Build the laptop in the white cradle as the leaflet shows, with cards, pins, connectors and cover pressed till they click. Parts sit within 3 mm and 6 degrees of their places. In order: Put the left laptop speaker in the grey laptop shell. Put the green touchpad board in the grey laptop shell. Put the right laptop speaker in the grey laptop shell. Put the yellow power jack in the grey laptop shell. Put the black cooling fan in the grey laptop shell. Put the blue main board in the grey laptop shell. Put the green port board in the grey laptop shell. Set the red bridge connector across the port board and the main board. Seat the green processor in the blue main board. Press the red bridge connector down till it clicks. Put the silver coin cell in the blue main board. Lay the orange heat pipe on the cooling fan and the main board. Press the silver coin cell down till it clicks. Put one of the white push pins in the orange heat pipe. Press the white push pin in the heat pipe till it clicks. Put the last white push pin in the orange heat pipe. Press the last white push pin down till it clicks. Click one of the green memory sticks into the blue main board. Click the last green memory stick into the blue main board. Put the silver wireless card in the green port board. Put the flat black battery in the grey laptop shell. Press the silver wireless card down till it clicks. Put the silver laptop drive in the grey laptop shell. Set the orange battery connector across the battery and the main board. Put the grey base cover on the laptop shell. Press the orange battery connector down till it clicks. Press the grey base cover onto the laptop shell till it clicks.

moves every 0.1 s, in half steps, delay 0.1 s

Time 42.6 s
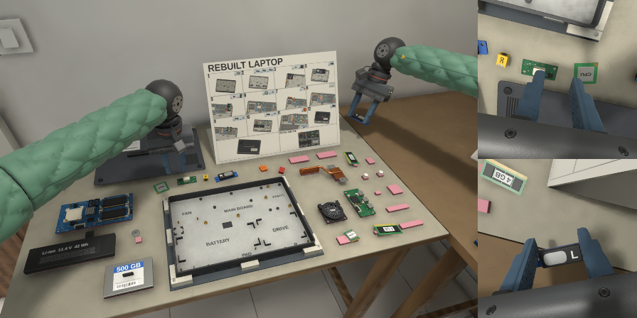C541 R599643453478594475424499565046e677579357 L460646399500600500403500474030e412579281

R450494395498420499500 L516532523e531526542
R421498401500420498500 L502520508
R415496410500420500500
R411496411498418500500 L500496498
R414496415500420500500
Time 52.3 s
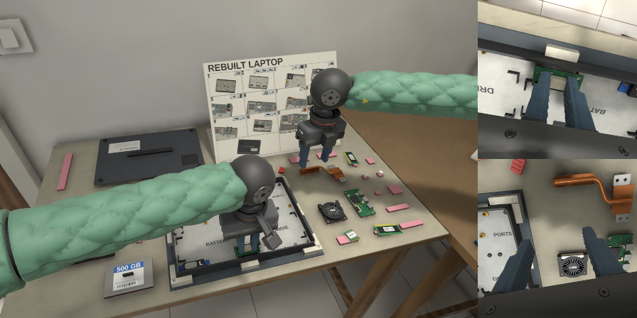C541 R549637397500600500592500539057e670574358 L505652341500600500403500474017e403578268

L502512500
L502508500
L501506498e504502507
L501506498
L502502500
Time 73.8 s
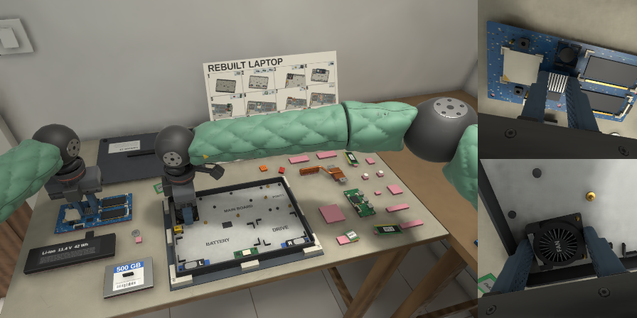C541 R467656370500600500526500403059e592580357 L404656370500600500597500525021e390588244

R501462498
R523448500 L504484499
R557446504 L504464499
R589458508500500502512 L518446499
R610476509e591486518 L544436501
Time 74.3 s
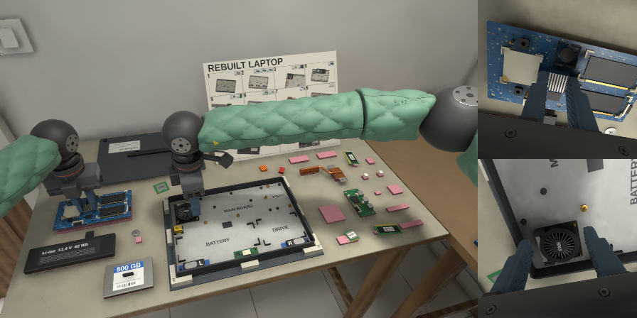C541 R478646371500600501526501403065e604573359 L406650370500600500597500525021e390586244

R620492510 L571444504e514482530
R625494511 L594462505e515488535
R622498510 L604482504e516500539
R621498512 L609494505e520500546
R623500512 L611498507e524500552
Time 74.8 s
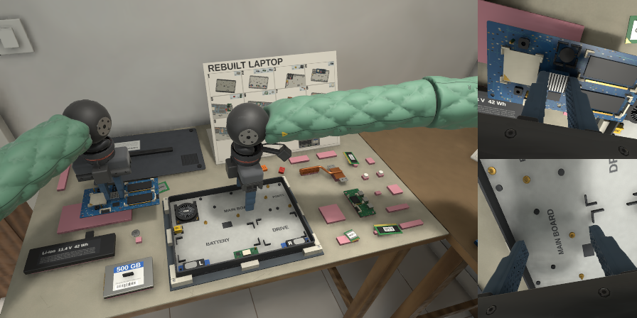C541 R511645375499600501526501403071e636570362 L430643372499600500597501525021e393582250

R620496510 L609494507e527498555
R622496510 L611494505e526504553
R624496509 L611496505e529506557
R620496510 L609496507e534498561
R621498512 L609496507e537500563
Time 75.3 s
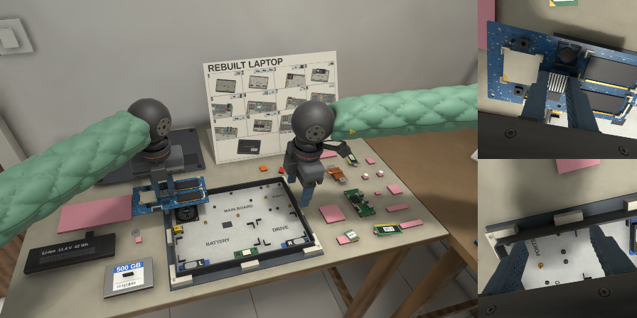C541 R544645378499600501526501403071e668569358 L460643374499600500597501525021e400581263

R623498512 L609496507e539504564
R625496511 L613498504e541502564
R618500509 L607500506e546502567
R607502508 L597504506e545508563
R583510508 L573514504e535510547
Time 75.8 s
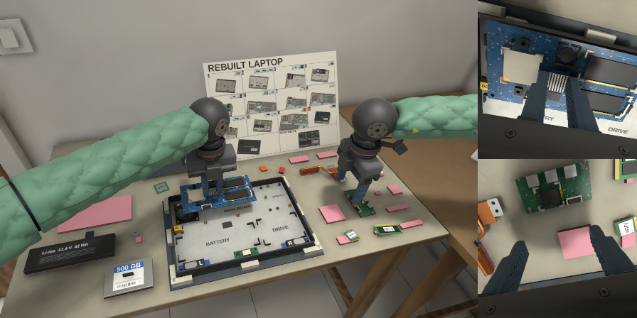C541 R575645381499600500526501403071e696572347 L488643376499600500597501526021e410580278

R553520505 L543524499
R523520500 L516522498
R506508499 L504510499
hold
hold
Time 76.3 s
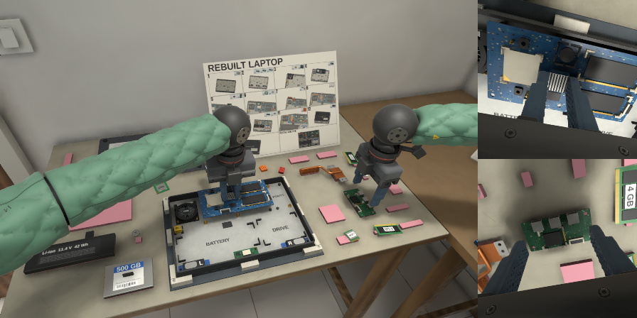C541 R583649383500600500526500403071e703574344 L495648377499600500597501525021e412581281

hold
hold
hold
R495496497 L495496497
L495496495
hold
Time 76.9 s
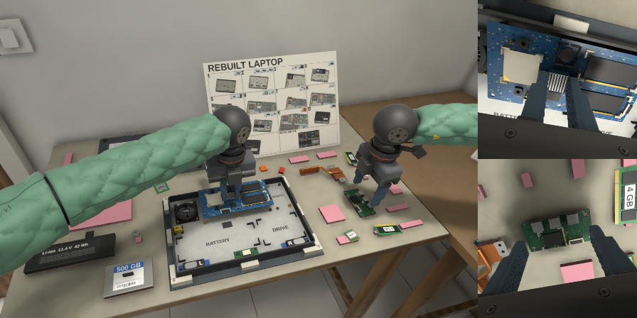C541 R583649382500600500526500403071e702574344 L494648377499600500597501525021e412581281

R500498498
hold
R500500498 L500498500
R500512498 L502506500501498498500
R500530500500500498500 L504514499
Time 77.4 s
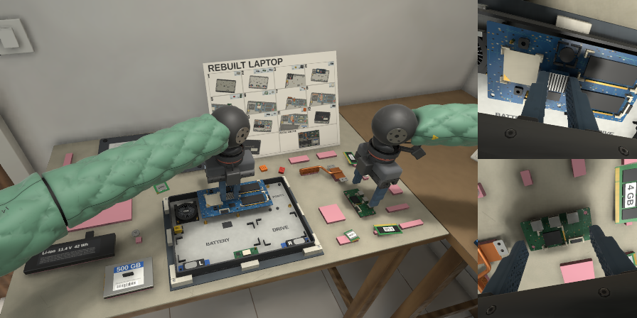C541 R582650382500600500526500403071e702575345 L494649377500600500597500526021e412582281

R500534500 L502516500
R500530498 L502516500
R500516498 L500512498
R500504498 L499508496
L499506496
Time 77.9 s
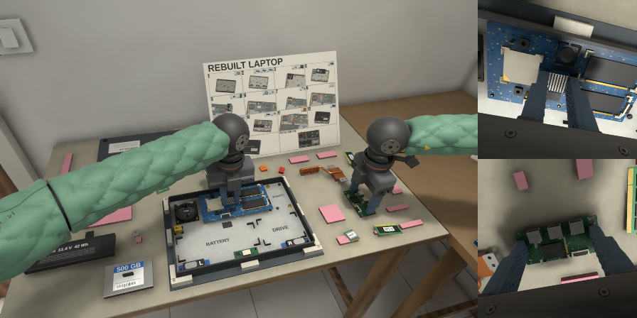C541 R582657383501600500526500403071e701578346 L495653377501600500597499526021e412584281

R500498498 L500508498
hold
hold
R500498498500500500480 L500502498500500500510
L500502498500500500504
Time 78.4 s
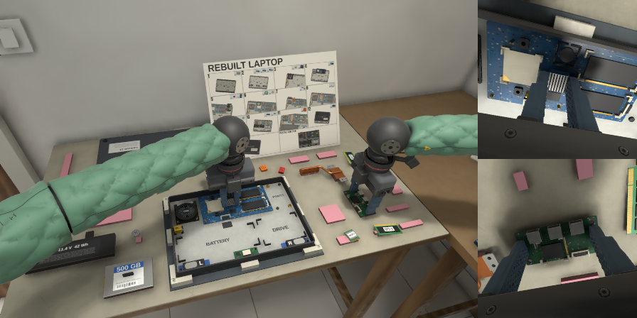C541 R582657383500600500526500403071e701578346 L495654377500600500597500526023e412585281

hold
hold
R500494498 L500500498
R500478498500500500492 L500484498
R495458497 L496464499e505486505
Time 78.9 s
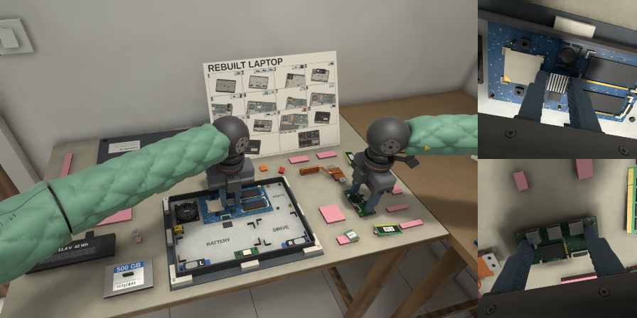C541 R582656383501600500526500403059e701578345 L495653377500600500597500526025e412585281

R475442498e472474513 L473452507500498500500e501482498
R449436501 L442454517500494500523e494490491
R418454502 L418472527500490500500e491498488
R398476503 L403490533500488500500e491510490
R390490505 L398496536500486500500e491512490
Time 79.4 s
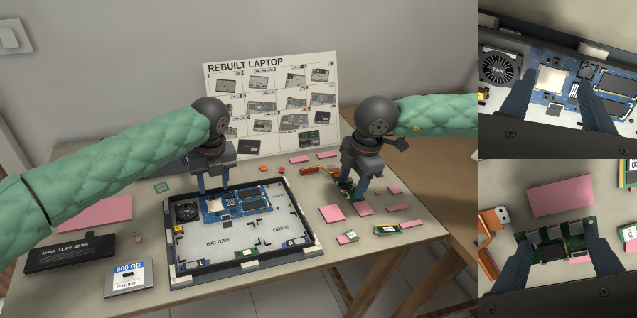C541 R566644383501600500526499403059e687571352 L478645382500600500595500532048e409581277

R390494505 L400496536502486500500e495510495
R390496505 L401496534502486500500e498508499
R394498504 L405500533500486500500
R402504504 L413508531500486502500
R415510505 L426518527500486502500
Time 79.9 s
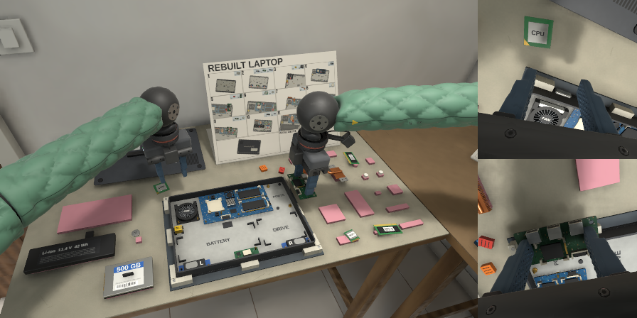C541 R537644385501600500526499403059e659570360 L452646392501600500590499545048e406583273

R441520503 L451526519500488502500
R469526500 L480530509502492501500
R491518498 L498520500e511512518
Re484508504 L501504498e513506517
R504496499 L502494500500500500500
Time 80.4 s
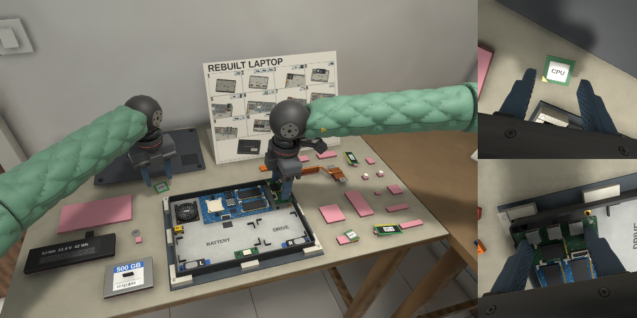C541 R528650386501600500526500403059e650573362 L445652395500600501587499550048e406585273

hold
hold
hold
R504496499 L504496499
R506496500 L508496498
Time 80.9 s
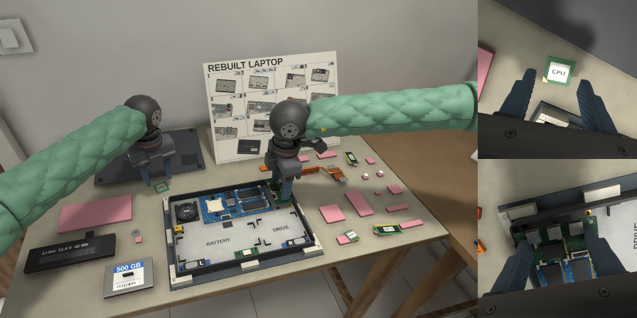C541 R527650386501600500526500403059e650573362 L444653395501600500586499550048e406585274

hold
R504498499 L504496499
hold
hold
R503504497
R503512497502502501500
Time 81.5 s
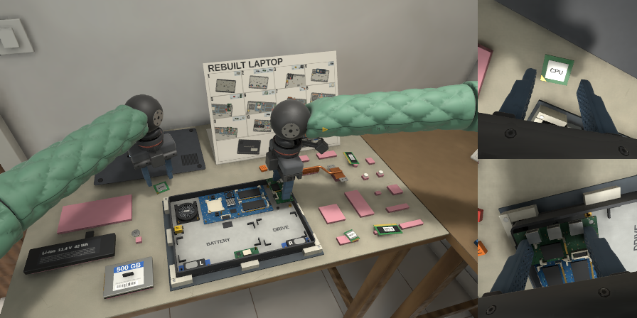C541 R528650386501600500526500403059e651573362 L445653395501600500586499550048e406585274

R503516497
R501512498
R501508498
R501506498
R504506499
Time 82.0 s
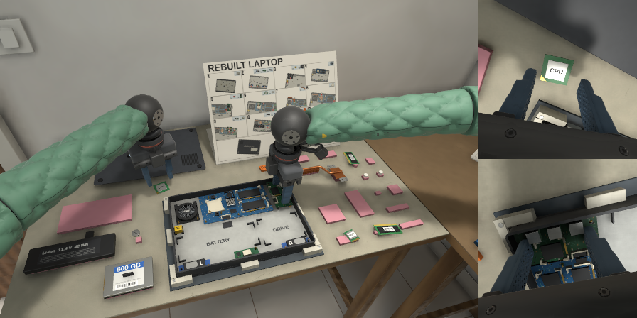C541 R528654386500600501525501403059e651575362 L445653395501600500587499550048e406585274

R504506499
hold
hold
R501500498500500500510
R501500498500500500505
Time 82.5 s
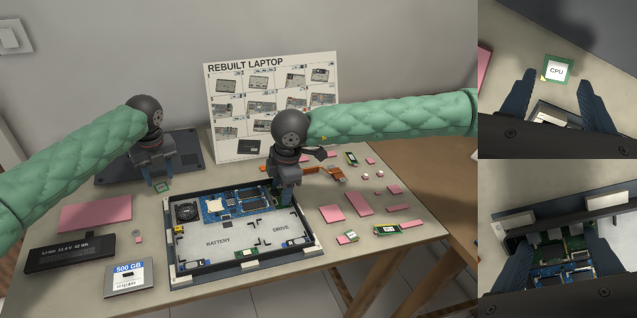C541 R528655386500600501525501403059e651575362 L445653395501600500586499550048e406585274

hold
R502498500
R502494500
R502482500
R502466501500498500500
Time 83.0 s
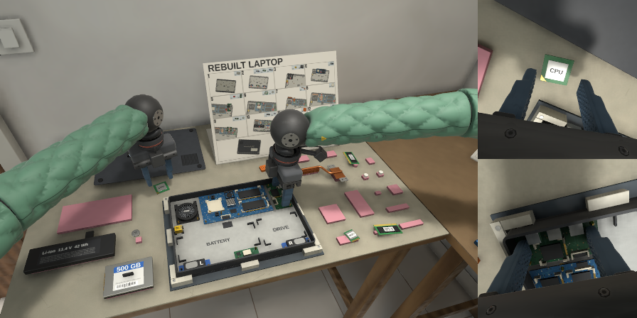C541 R528655386500600501525500403064e651575362 L445653395501600500587499550048e406585274

R505454511500486500500
R507450527500472500500
R511462551500454500500
R513482569500442500463
R514494579500436500500e481520505
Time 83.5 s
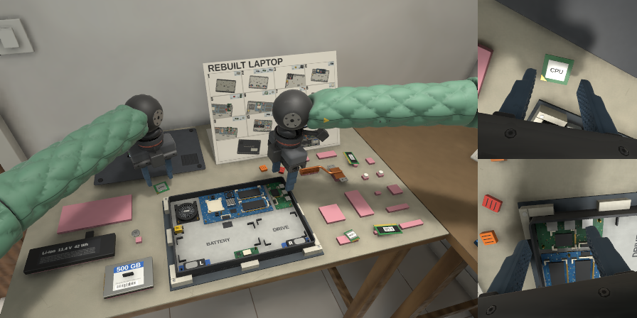C541 R530645394500600500550500413064e651574362 L445652395501600500586499550048e406585274

R514500577500434500500
R513508567500434500500
R511516553500438500500
R508524533502448501500
R504524516502462501500
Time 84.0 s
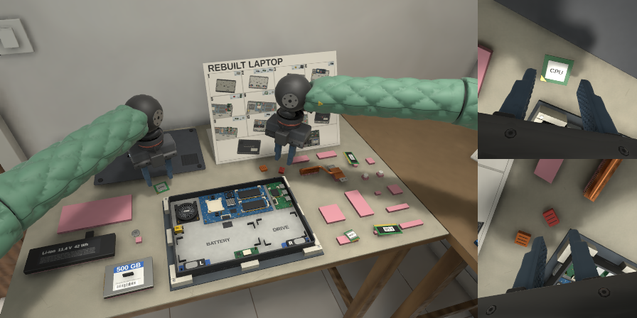C541 R532648413500600500590500456027e649579363 L445653395501600500587499550048e406585274

R502514501500480500500
R501504498
hold
hold
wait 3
R501496498
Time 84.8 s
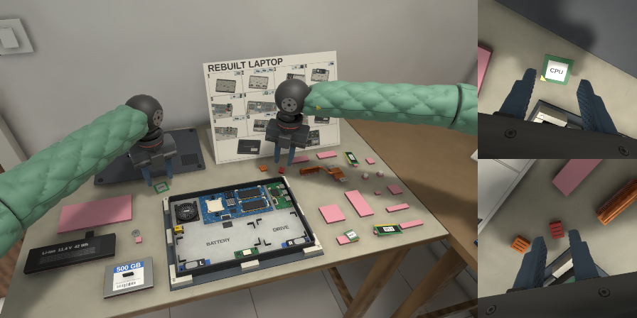C541 R532651413500600500595500468027e649580363 L445653395501600500587499550048e406585274

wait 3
R501516498
R501532498
R502536500
R502526500
R501516498
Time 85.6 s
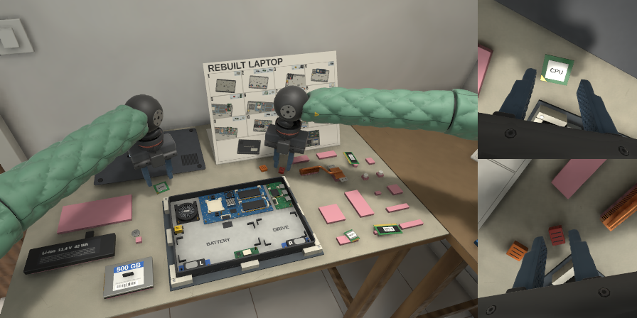C541 R532657414500600500595500468027e648584363 L445653395501600500587499550048e406585274

R501506498502500501482
hold
R504496499500500500500
hold
R502494500
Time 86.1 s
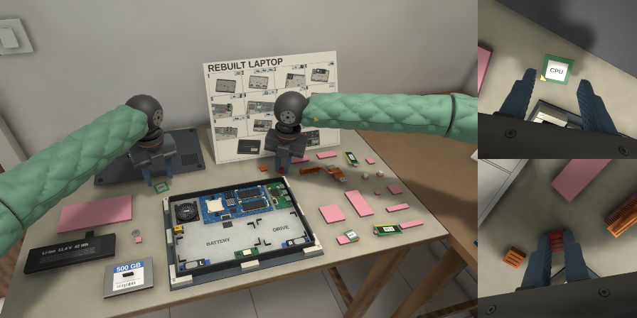C541 R532659414500600501595500468015e648584363 L445653395501600500587499550048e406585274

R501478498500510500494e482496503
R500458494500522500500e487482499
R497438480500538500500
R493434463500548500500
R484442436500552500500
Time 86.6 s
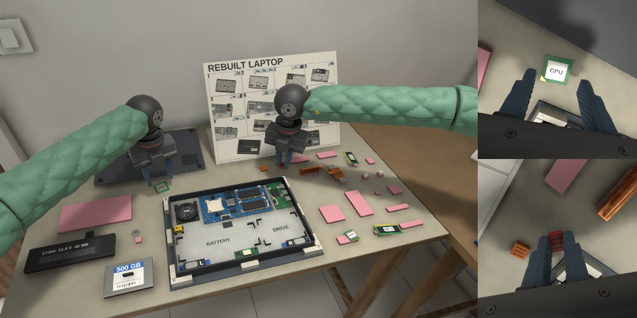C541 R531650411500600501586500449015e649577362 L445653395501600500587499550048e406585274

R478464415500552500500
R474486407500552500500
R474496406499552502500
R477506409499552502500e478494502
R480512421498552500500e476496502
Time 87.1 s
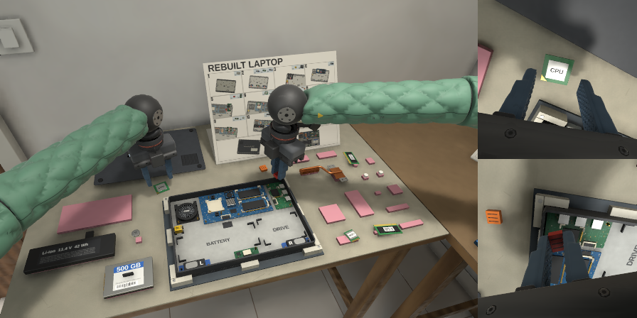C541 R525644388500600501552501415015e648571362 L445653395501600500586499550048e406585274

R487518448500542500500e476510504
R495524472500530500500
R501518489500516500500
hold
hold
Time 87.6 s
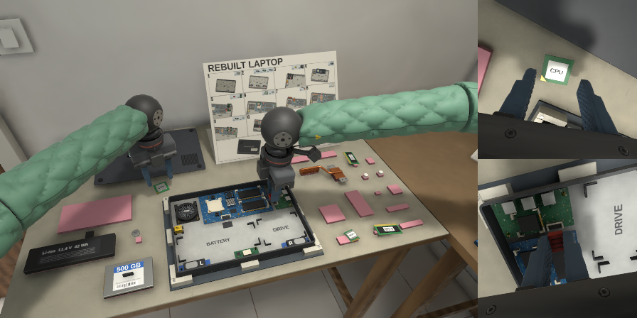C541 R522650378500600501526501403015e646572362 L445653395501600500587499550048e406585274

hold
R500502500499500502500 L501512498
R499510502 L500528498500500502500
R500512502 L500532498
R500508500 L501524498
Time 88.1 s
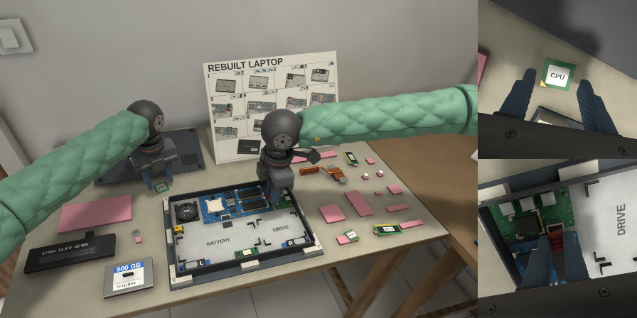C541 R522652379499600500526500403015e646574362 L445658395500600500587500550048e406588274

R501506498 L503512497
R503504497 L503504497
R503504497
R502504500
R502504500
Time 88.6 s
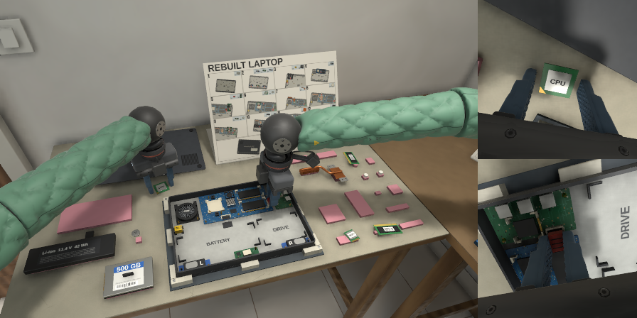C541 R522654378499600500526500403015e646575362 L445660395500600500587500550049e406589274

hold
hold
R501498498500500500510 L502500500500500500480
R501498498500500500505
hold
R502498500
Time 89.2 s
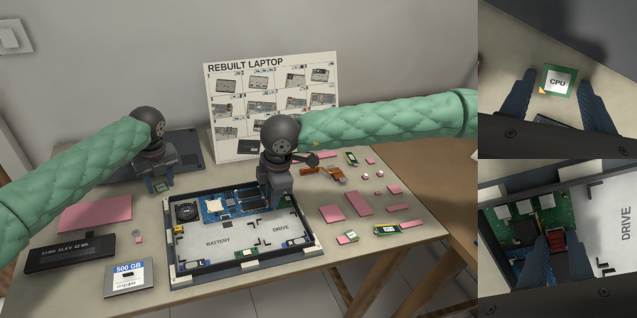C541 R522654378500600500526500403020e646575363 L445660395500600500587500550037e406589274

hold
hold
R502492500
R504482499
R504478499
R504486499
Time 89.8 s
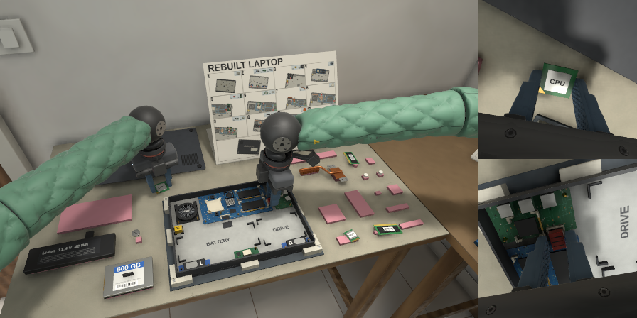C541 R522652379500600500526500403020e646574362 L445660395500600500587500550036e406589274

R502492500
R502496500500500500487
hold
hold
hold
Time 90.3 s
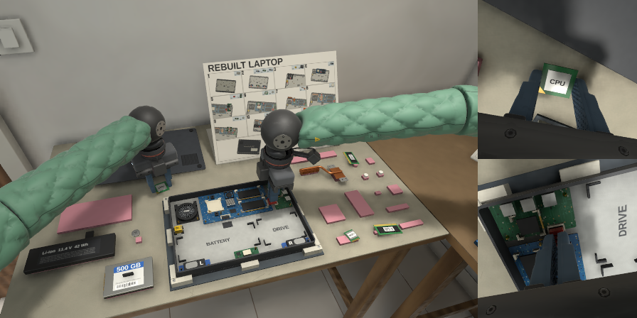C541 R522651379500600500526500403004e646574362 L445660395500600500587500550036e406589275

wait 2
R501508498
R501518498
R501524498
R502526500
R502528500
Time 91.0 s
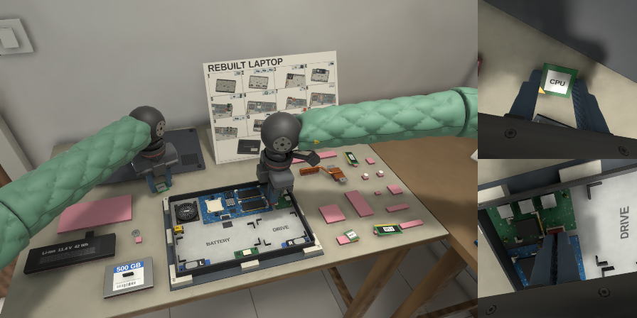C541 R522653379499600501526501403004e646575362 L445660395500600500587500550036e406589275

R502526500
R502514500
R502502500
R502498500
hold
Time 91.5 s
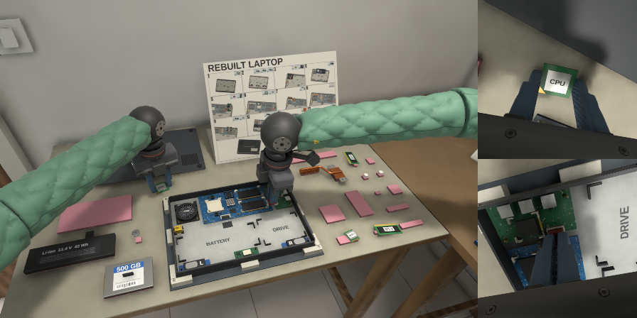C541 R522653379500600500526500403004e646575362 L445660395500600500587500550036e407589275

hold
R506478499 L503476495500502500500e506496509
R513460503 L507454494500506500500e508484508
R537456517e524490496 L527430485500510500500e507476504
R567470535500500500514e546496492 L549428473500512500500e503480503
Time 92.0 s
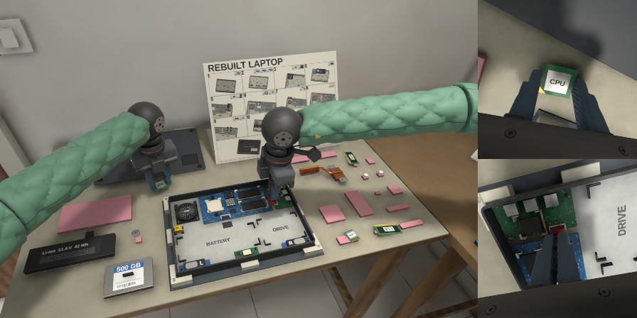C541 R524648380500600500526500403004e650572362 L445655395500600500588500547036e406586274

R585474549 L577438462500514500500e506480507
R595494550 L596472449500514500500e506494509
R594498552 L603488449500514500500e510500514
R592498555 L600498448498514499500e513504519
R592498555 L594504449498514499500
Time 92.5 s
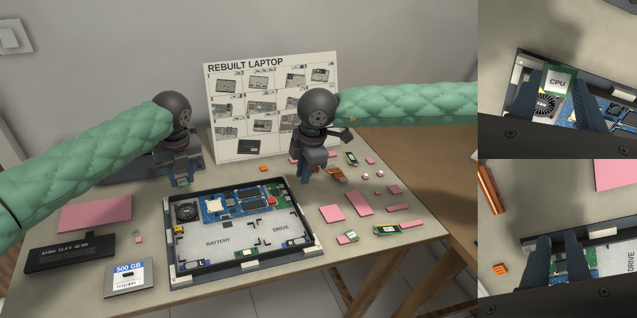C541 R547645393500600500526500403018e670572358 L468645383500600501593500536036e406581273

R592498553500498500500 L584510456500512500500
R587500548 L559520471500510500500
R577502542 L533528483500508498500
R553508530e517512496 L515520492500504498500
R531514517
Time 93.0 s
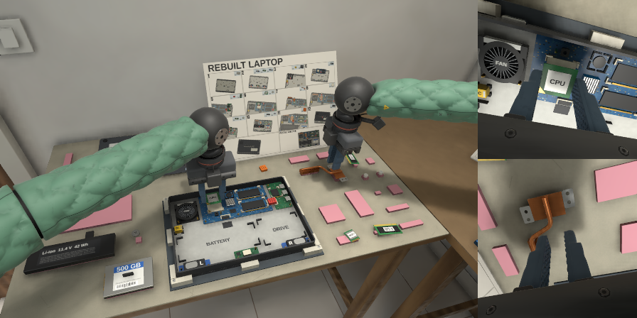C541 R569646407499600500527500404018e684574353 L484650375500600500596500527036e407583275

R514508507
hold
L500496498
hold
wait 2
R499498496 L500496498
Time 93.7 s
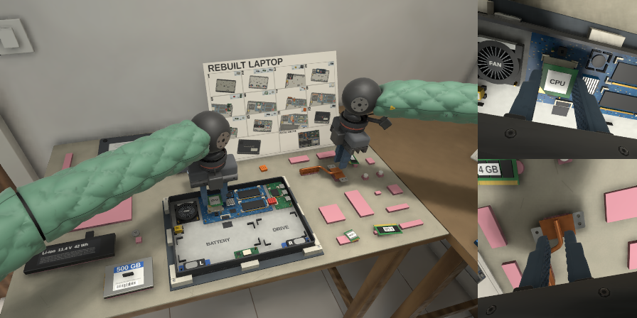C541 R572647409500600500527500404018e685575353 L485650375500600500596500526036e407583275

R497498497 L497496497
hold
hold
hold
L502504500
L502512500
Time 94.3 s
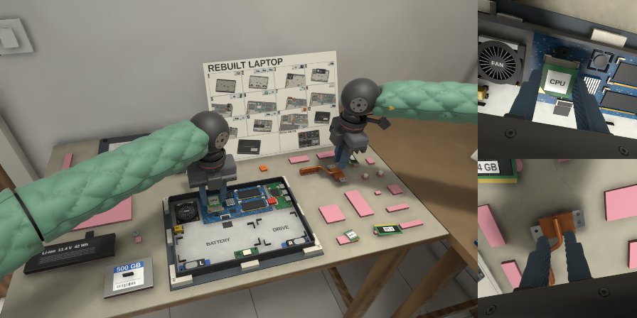C541 R572648408500600500527500404018e685575353 L484650375500600500596500526036e407584275

L502514500
L501512498
L501508498
L500506498
L500506498
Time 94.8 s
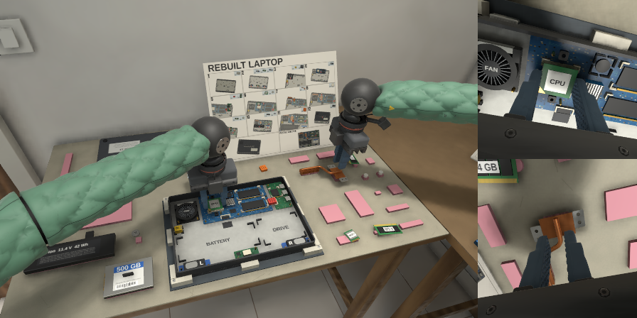C541 R572648408500600500527500404018e685575353 L484654375500600500596500526036e407585275

L501506498e510506514
L501502498e509500512
Le506502509
hold
hold
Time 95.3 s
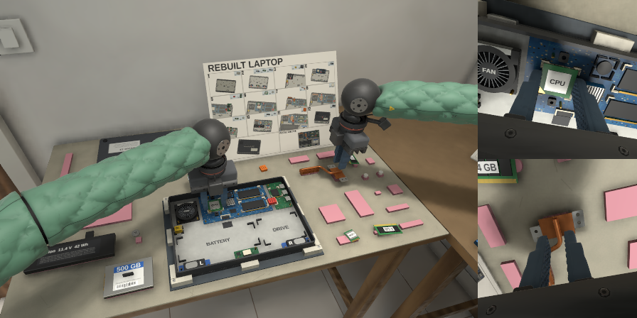C541 R572648408500600500527500404018e685575353 L484655375500600500596500526036e407584275

L500502498500500500510
L500502498500500500503
L500498498
L500482498
L498460499
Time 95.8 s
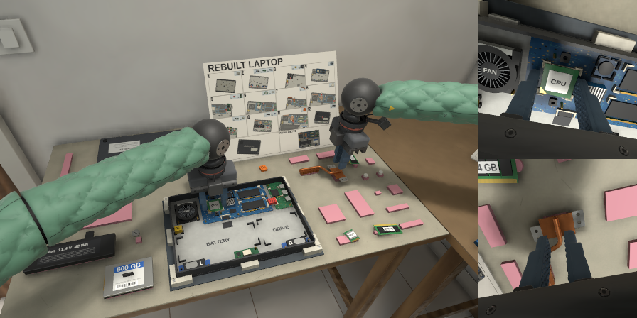C541 R572648408500600500527500404018e685575353 L484655375500600500596500526039e407584275

L476448488500504500500
L448452476500510500500
L424468468500516500500
L408484464500520500492e465506445
L403494461500522500500e463506437
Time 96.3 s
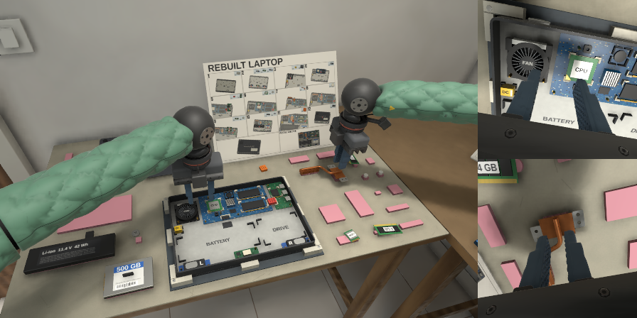C541 R572647408500600500527500404018e685575353 L471645370500600500598500517039e399582263

L403496461500522500500e468506440
L406500462500522500500e471512441
L410500463500522500500e473516443
L414508464500522502500e480512454
L430518470500522502500
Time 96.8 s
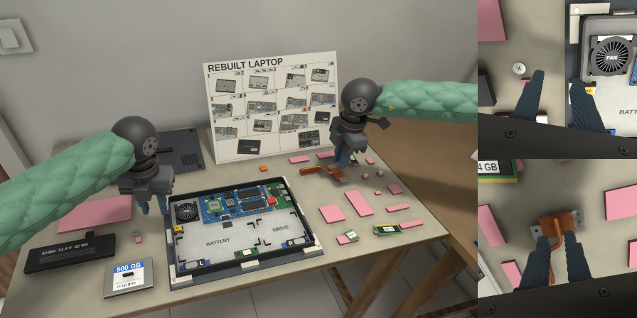C541 R571647408500600500526500404018e685575353 L445645360500600500600500496031e390584243

L454528483500518500500
L482530492500512500500
L497518497
L501504498
hold
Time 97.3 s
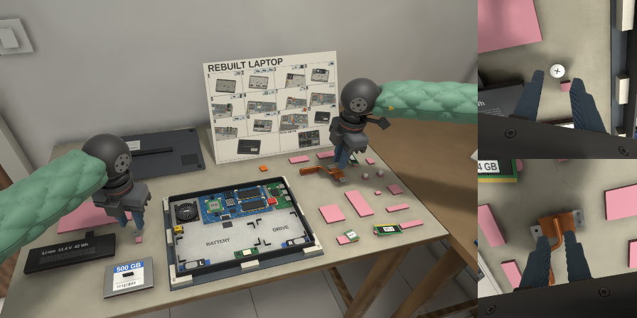C541 R571648408500600500527500404018e685575353 L437652356500600500599500484031e389587239

hold
L501496498
hold
L504496499
hold
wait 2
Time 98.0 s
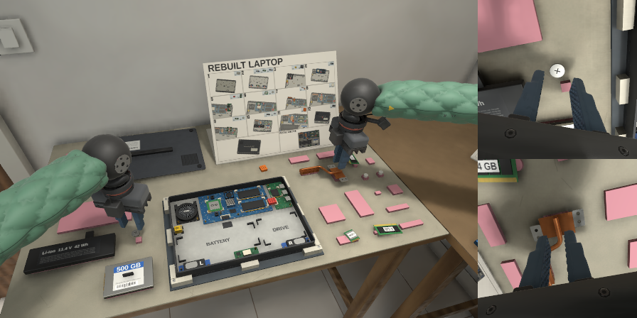C541 R571648408500600500527500404018e685575353 L437652356500600500599500485031e389587239

L501480498500502500492
L501468498
L504476499
L504494499
L502512500499500502500
